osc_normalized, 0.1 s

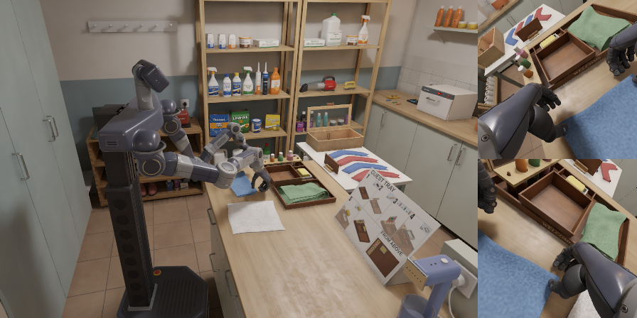R 534 168 35, -35 4 -93, 90 28 -33, 27, tips 15 26 124, 21 68 125, 4 68 125, -13 68 121, -28 71 109. L 489 351 75, -17 -18 -97, -97 -17 20, 41, tips 15 -19 124, 21 -75 125, 4 -75 125, -13 -76 121, -28 -78 109. Base. Camera 376 -1276 927, 4 89 -45, 100 -4 1

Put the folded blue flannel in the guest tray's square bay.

[0.010, 0.003, 0.055, 0.009, -0.046, -0.004, 0.27, 0.000, -0.009, 0.001, 0.000, 0.011, 0.000, 0.000, 0.010, 0.000, 0.000, 0.011, 0.000, 0.000, 0.007, 0.000, -0.008, -0.027, 0.009, 0.000, -0.019, -0.111, -0.10, -0.001, 0.013, 0.000, 0.000, -0.016, 0.000, 0.000, -0.012, 0.000, 0.000, -0.015, 0.000, 0.003, -0.008, 0.000, 0.000, 0.000, 0.000]
